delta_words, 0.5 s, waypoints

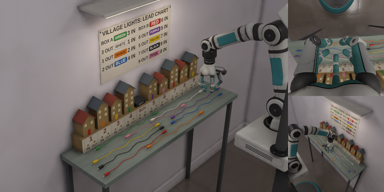R 375 1154 2076, 8 99 -8, -98 10 18, 41, tips 0 -29 146, 27 -9 146, 17 23 147, -17 23 147, -27 -9 147. Base. Camera 2229, 1 50 86, 100 -1 0

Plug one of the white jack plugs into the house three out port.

R down 22 near 1 open 1i500500500m500500500r500500500l500500500
